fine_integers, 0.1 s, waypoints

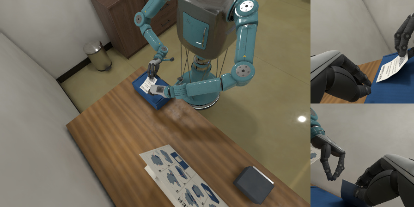R 503 -13 124, 73 50 -47, 55 0 84, 0, tips 16 42 123, 21 53 125, 4 52 124. L 576 84 129, 6 -42 -90, -59 71 -37, 0, tips 15 -41 124, 21 -51 125, 5 -49 125. Base. Camera 825 551 960, -22 -43 -88, -74 66 -14
50339,-1338,12359,14657,19588,13838,0,1558,4189,12314,2140,5292,12508,427,5246,12380,57622,8449,12853,9523,-28331,6617,0,1454,-4129,12372,2145,-5090,12520,463,-4928,12454,0,0,0

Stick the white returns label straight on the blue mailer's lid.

49807,-1342,11548,14625,19582,13752,0,1642,5082,11970,2073,4650,12266,451,4801,12140,57893,6327,13053,6018,-30491,4012,0,1475,-4411,12279,2120,-4791,12442,468,-4891,12430,3,34,1
